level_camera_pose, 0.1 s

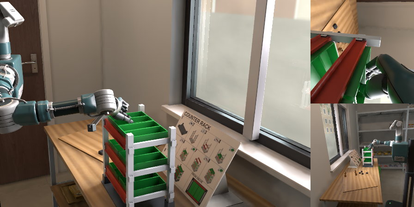R -94 473 1272, 67 62 41, -50 -4 87, 0, tips 14 38 124, 24 52 125, 7 52 125, -10 43 56, -22 42 51. Base. Camera 776, 1 30 95, 100 -2 0
R476618568567562541450496587000t500500500i500500500m500500500r500500500l500500500 B500500500

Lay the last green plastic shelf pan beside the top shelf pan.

R476619568567562541450496587000t500506498i499497499m499497499r500500501
